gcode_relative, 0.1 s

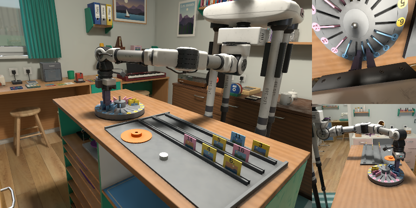R 731 -406 63, 1 0 -100, 17 98 0, 14. Base. Camera 1288 346 336, -74 -60 -29, -63 77 2

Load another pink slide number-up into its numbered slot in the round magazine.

G91 G1 X0.8 Y7.1 Z11.1 A0.0 B0.0 C0.2 S13.8
